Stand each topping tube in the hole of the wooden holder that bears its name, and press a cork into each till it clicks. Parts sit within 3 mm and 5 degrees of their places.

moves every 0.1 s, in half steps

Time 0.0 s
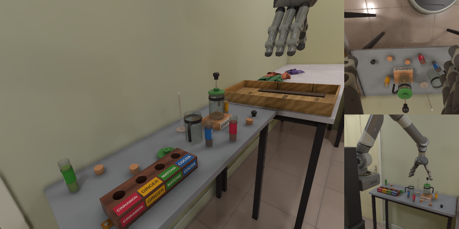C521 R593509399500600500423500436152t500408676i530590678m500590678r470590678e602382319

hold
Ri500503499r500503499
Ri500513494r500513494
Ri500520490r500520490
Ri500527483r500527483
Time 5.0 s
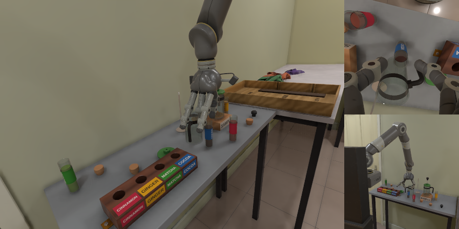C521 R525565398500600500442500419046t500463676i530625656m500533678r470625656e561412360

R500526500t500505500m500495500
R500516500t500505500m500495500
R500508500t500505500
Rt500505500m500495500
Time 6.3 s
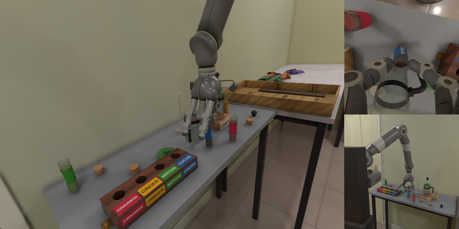C521 R525569398500600500442500419024t500474675i530615665m500521678r470615665e559415361

R500480496i500492506r500492506
R496474482i500492505r500492505
R492470463
R482462442500502500500
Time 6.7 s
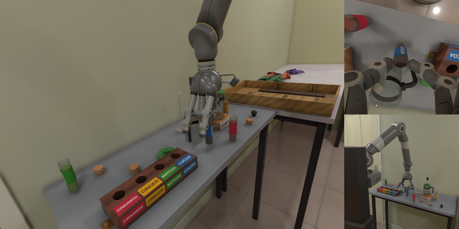C521 R524563393500600500442500419024t500474675i530605671m500521678r470605671e559410358

R472456426500504500500i500495503r500495503
R458454424500508500500i500494503r500494503
R447456431498512498500
R432462443498516498500
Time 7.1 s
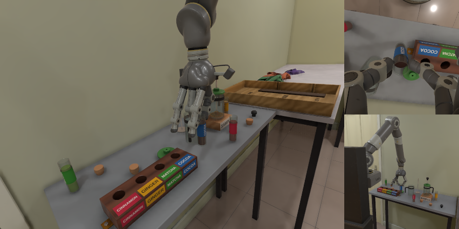C521 R514553377500600500436500423024t500474675i530599674m500521678r470599674e554400346

R419468456498518500500i500497501r500497501
R415480471498520500500i500496501r500496501
R416492486500520500500
R435508495500516500500
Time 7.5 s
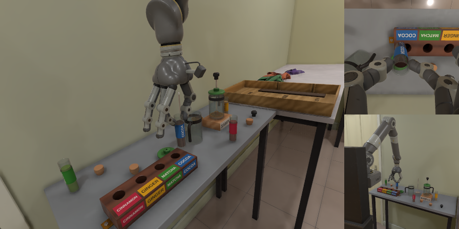C521 R495550371500600500425500433024t500474675i530595676m500521678r470595676e544399340

R458518498498510500500
R480520502
R494518503500502502500
R500510502
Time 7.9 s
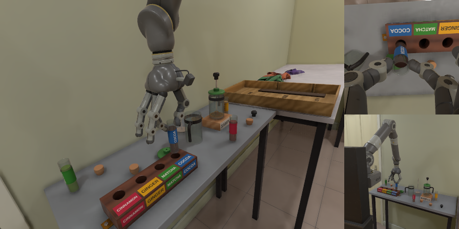C521 R491554372500600499423500436024t500474675i530595676m500521678r470595676e539403342

hold
hold
hold
R500500500
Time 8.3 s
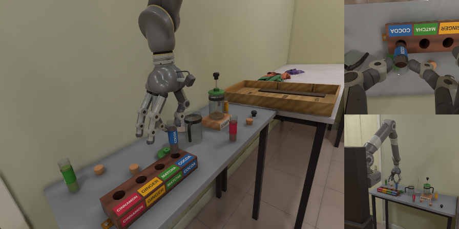C521 R491554372500600500423499436024t500474675i530595676m500521678r470595676e539404342

R500504500498500500500
R500508500
R500510500
R500510500
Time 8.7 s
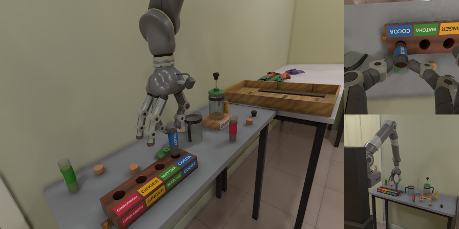C521 R491556371500600499423499436024t500474675i530595676m500521678r470595676e539405344

R500510500
R502510500
R502510500
R500510500
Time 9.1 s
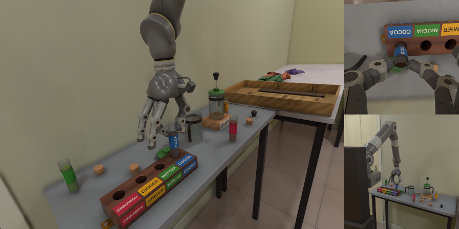C521 R492558372500600499423499436024t500474675i530595676m500521678r470595676e538406344

R500510500
R500510500
R500510500
R500510500
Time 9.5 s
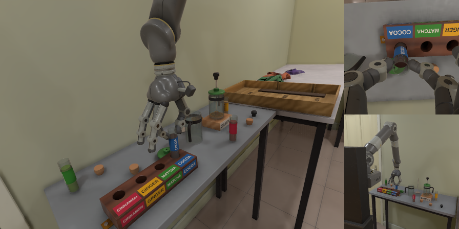C521 R491561372500600499423499436024t500474675i530595676m500521678r470595676e537408345

R502510500
R502510500
R500510500
R500510500
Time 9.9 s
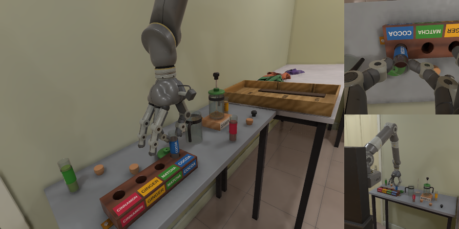C521 R491563372500600499423499436024t500474675i530595676m500521678r470595676e536410346

R500510500
R500510500
R500510500
R500510500
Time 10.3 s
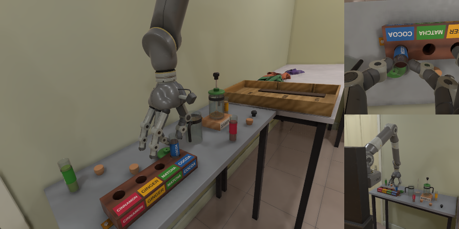C521 R492566372500600499423499436024t500474675i530595676m500521678r470595676e535411347

R500510500
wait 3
Rt500508498i500499501m500487496r500499501
Rt500503499i500500501m500495499r500500501
Rt500499500i500500499m500501500r500500499
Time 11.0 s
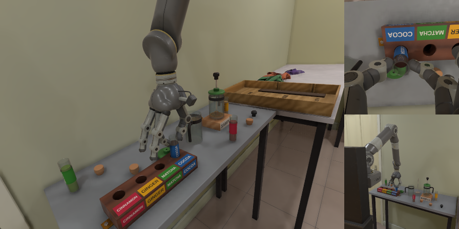C521 R492567372500600499423499436025t500474675i530595676m500522678r470595676e534412348

Rt500498500i500500499m500502500r500500499
Rt500497500m500503500
Rt500496500i500501500m500504500r500501500
Rt500489500i500515493m500511500r500515493
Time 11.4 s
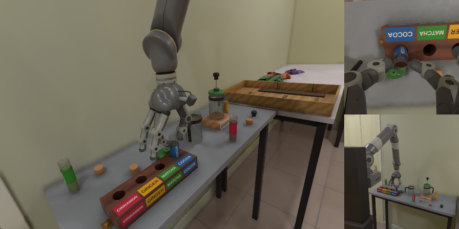C521 R492567372500600499423499436031t500470676i530595675m500525678r470595675e534412348

Rt500492500i500517491m500510500r500517491
Ri500519488r500519488
Ri500514490m500503500r500514490
R500496500i500511492r500511492
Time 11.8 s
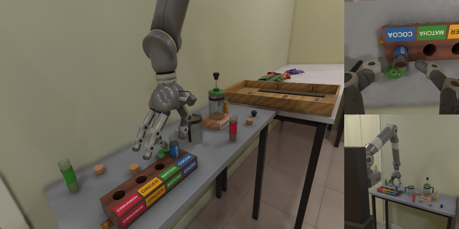C521 R492567372500600499423499436049t500463676i530617663m500535678r470617663e534412348

R500488500i500508494r500508494
R502476500
R511462505
R524456514500502500500
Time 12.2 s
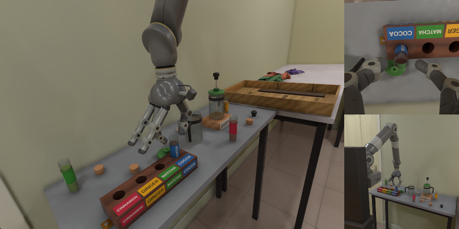C521 R492562372500600499423499436049t500463676i530625657m500535678r470625657e537408346

R549456527500504500500
R570462539500504500500
R585474548
R589484549500502500500
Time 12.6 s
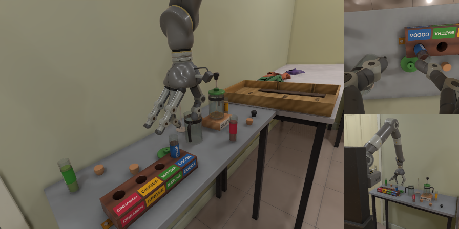C521 R506554380499600499421499438049t500463676i530625657m500535678r470625657e549402346

R590494551500504498500
R590500551
R590506551
R590512551500502500500
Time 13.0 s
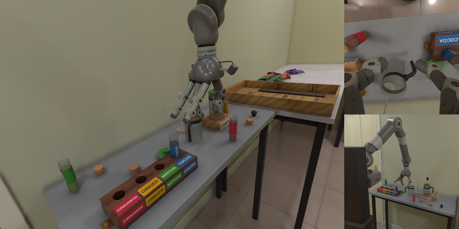C521 R526553391500600499420499439049t500463676i530625657m500535678r470625657e562402350

R587516549502504500500
R583518546502504500500
R570516539
R558514532500504498500
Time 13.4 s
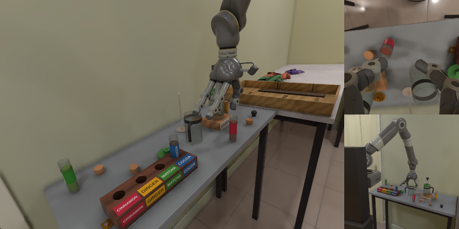C521 R544557401499600499419499441049t500463676i530625657m500535678r470625657e572405356

R538512522
R521508512502502500500
R509504505
hold
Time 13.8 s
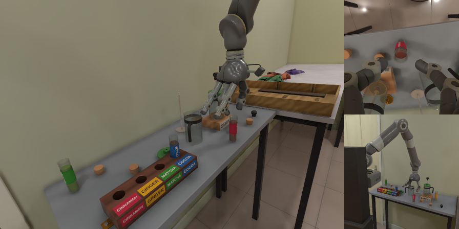C521 R550559405500600500418500443049t500463676i530625657m500535678r470625657e575407357

R500500500
hold
hold
R500510500
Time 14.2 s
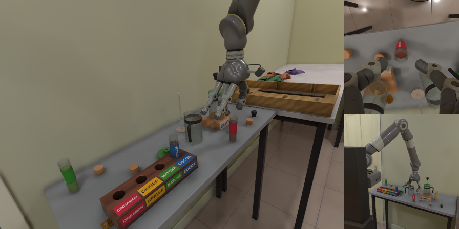C521 R550559405500600500418500443049t500463676i530625657m500535678r470625657e575407357

R500522500
R500532500
R500534498t500504500m500495500
R500530498
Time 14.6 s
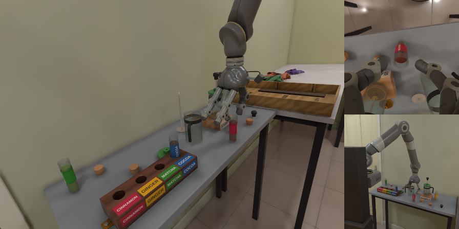C521 R550565405500600500418500443048t500463676i530625657m500534678r470625657e574411361

R500522500t500505500m500495500
R502514500t500505500m500495500
R500508500t500504500m500495500
Rt500504500m500495500
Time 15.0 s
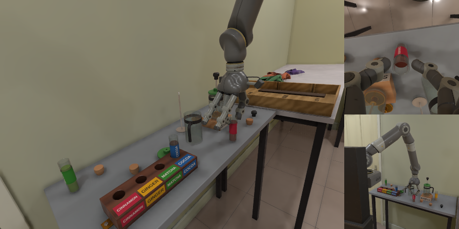C521 R550569405500600500418500443035t500469676i530625657m500527678r470625657e573413363

R500500500t500504500m500495500
Rt500504500m500495500
Rt500504500m500495500
Rt500500501m500499499
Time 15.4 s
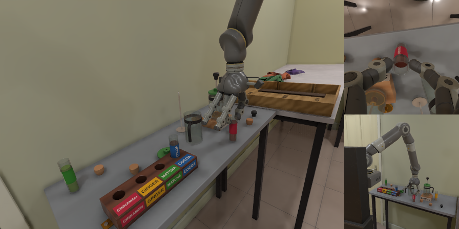C521 R550569405500600500418500443027t500472676i530625657m500523679r470625657e573413363

Rt500504499i500499501m500493497r500499501
Rt500508497i500495504m500486495r500495504
Rt500512496i500491508m500483494r500491508
R500498500t500511496
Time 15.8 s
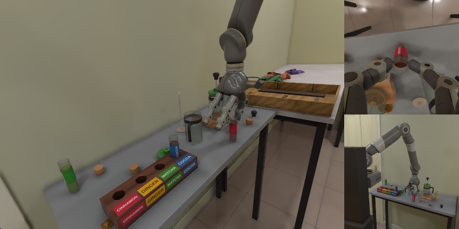C521 R550569405500600500418500443025t500473676i530620661m500521677r470620661e573413363

R500488500t500511496i500492506m500483494r500492506
R498476496i500492506r500492506
R488466483i500492505r500492505
R477460468i500493504r500493504
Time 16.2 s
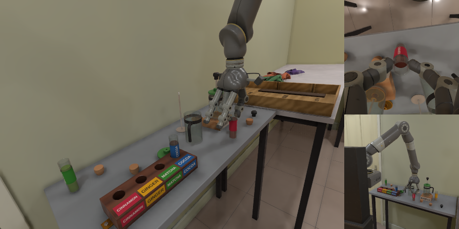C521 R549564403500600500418500443024t500474675i530610669m500521678r470610669e573410360

R458460448500500498500
R445462431i500493504r500494504
R438470424i500493504r500493504
R434474424
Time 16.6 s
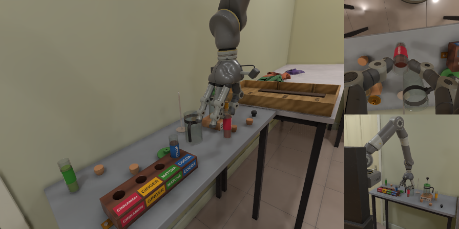C521 R538557390501600501418501443024t500474675i530602673m500521678r470602673e565401350

R432478427i500496502r500498501
R428482427r500498500
R426486429
R425488431i500498501r500498501
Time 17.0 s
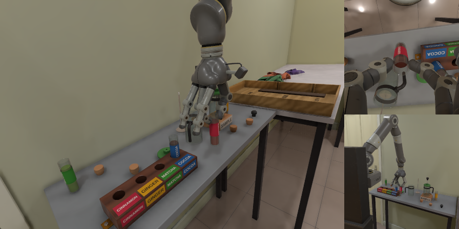C521 R523552373501600501418501443024t500474675i530598675m500521678r470598675e555396341

R423490436r500497501
R419490438
R415492440
R416494442
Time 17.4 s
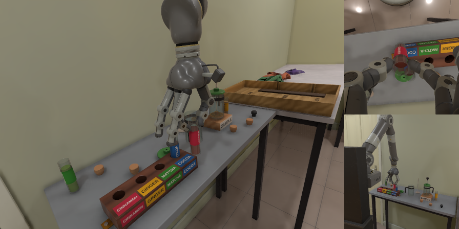C521 R505550359501600500418501443024t500474675i530597676m500521678r470595676e545395334

R416496442
R412496447
R411498451
R409500453
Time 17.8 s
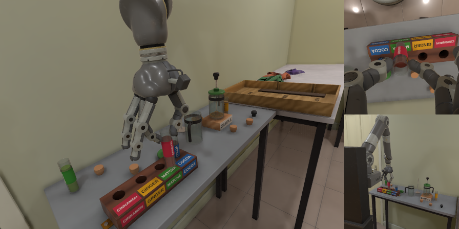C521 R486550347501600500418501443024t500474675i530597676m500521678r470595676e534397328

R409502457
R407506459
R410508463
R418510468
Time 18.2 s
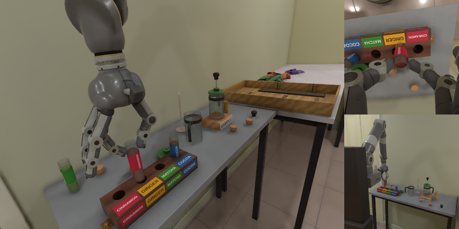C521 R465551338501600500418501443024t500474675i530597676m500521678r470595676e522403324

R435510476
R454512485
R475516493
R492518499
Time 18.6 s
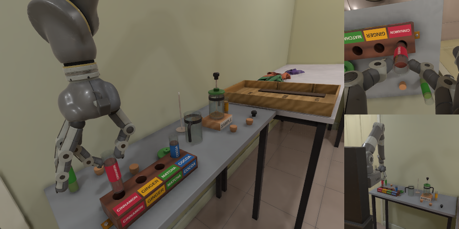C521 R454554334501600500418501443024t500474675i530597676m500521678r470595676e515408322

hold
R502502500
hold
R500498500
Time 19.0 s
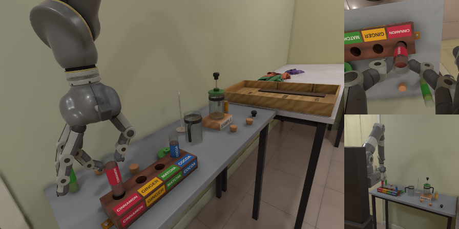C521 R455556334501600500418501443024t500474675i530597676m500521678r470595676e514409323

hold
hold
R500502500
R500506502498500502500
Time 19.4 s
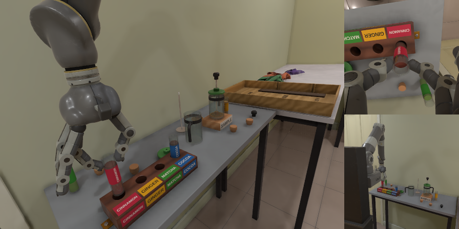C521 R454556334501600500418501443024t500474675i530597676m500521678r470595676e514409323

R500508502498500504500
R502508502
R502510498
R500512498
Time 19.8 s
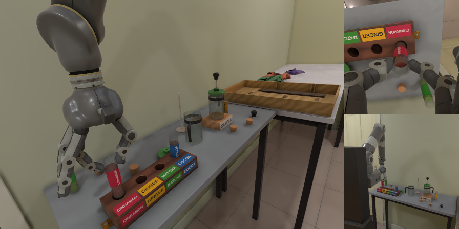C521 R455558334499600499418499443024t500474675i530597676m500521678r470595676e514410324

R500512500
R502510500
R500510500
R500510500
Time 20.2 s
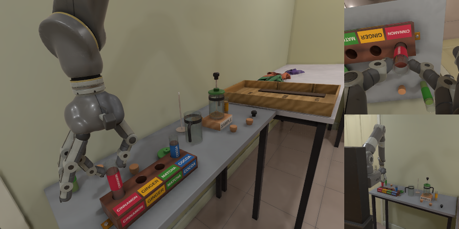C521 R455561334499600499418499443024t500474675i530597676m500521678r470595676e513412324

R500510500
R500510500
R500510500
R500510500
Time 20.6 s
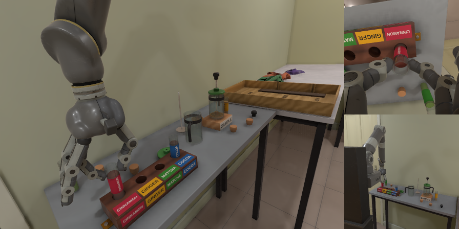C521 R454563334499600499418499443024t500474675i530597676m500521678r470595676e512414325

R500510500
R500510500
R500510502
R500510502
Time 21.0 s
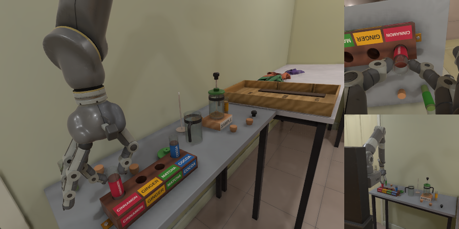C521 R454566334499600499418499443024t500474675i530597676m500521678r470595676e511415325

R502510500
R502506500
R500502500
hold
